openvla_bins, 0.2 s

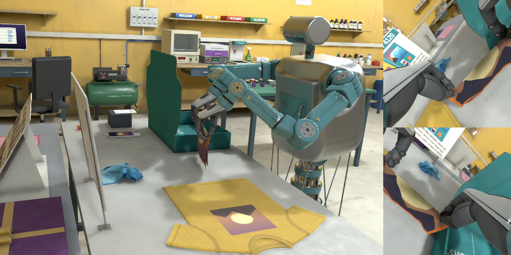R 36 -15 1628, -5 96 26, -99 0 -17, 0, tips 15 39 124, 22 50 126, 5 50 124. L 54 35 1445, -5 96 27, 100 5 2, 0, tips 14 -38 125, 23 -50 125, 4 -51 125. Base. Camera 568, 5 -96 -27

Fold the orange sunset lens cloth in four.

129 130 129 128 127 130 0 128 128 128 128 128 128 128 128 128 129 131 129 129 128 129 0 128 128 128 128 128 128 128 128 128 128 128 128
